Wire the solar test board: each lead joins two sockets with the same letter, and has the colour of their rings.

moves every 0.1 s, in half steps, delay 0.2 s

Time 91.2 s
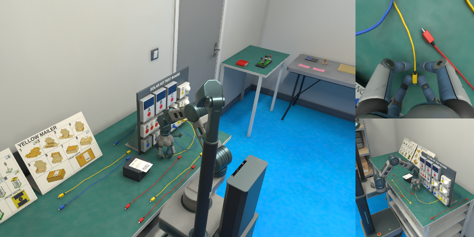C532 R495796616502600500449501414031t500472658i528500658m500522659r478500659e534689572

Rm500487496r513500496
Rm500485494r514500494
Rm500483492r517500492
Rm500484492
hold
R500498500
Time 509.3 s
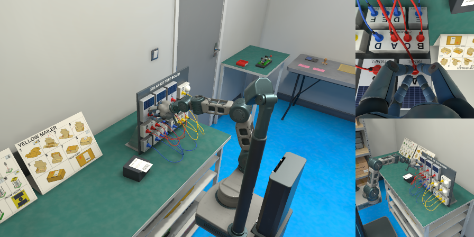C532 R477725620432556548427441465022t500481654i522500661m500522658r478500657e585678558

Rt500495503i505500499r495500500
Rt500500503i502500498
hold
Ri500500498
hold
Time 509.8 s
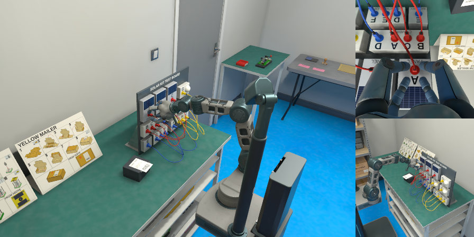C532 R477725620432556548427441465040t500472657i529500659m500530658r470500657e586678558

hold
R500502500
R500504500
hold
R501502498
hold
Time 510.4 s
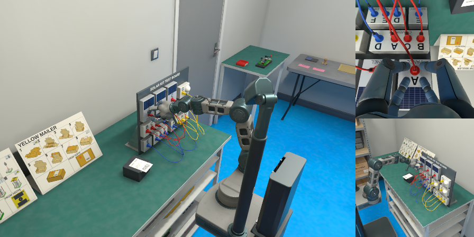C532 R477725620432556548427441465040t500472657i529500658m500531658r470500657e585678558

hold
hold
Rt500513500i492500501m500493501r507500501
hold
Rt500511500i492500501m500492501r507500501
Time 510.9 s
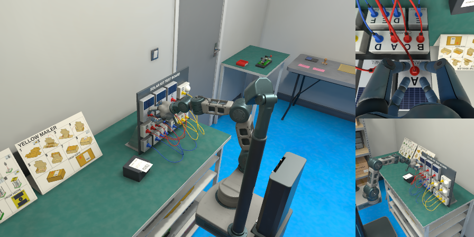C532 R477726620432556548427441465039t500473657i528500658m500530658r470500657e586678558

Ri492500500m500490499r509500500
R500500500t500504500i492500500r508500499
Rt500505499i490500498
Rt500506498i491500498
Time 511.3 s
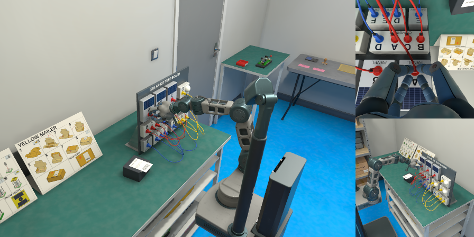C532 R478726620432556548427442465016t500485658i518500659m500520658r480500658e586678558

Ri488500496
Rt500505497i487500495
Rt500505496i485500493
Rt500505495i483500491
Ri483500491
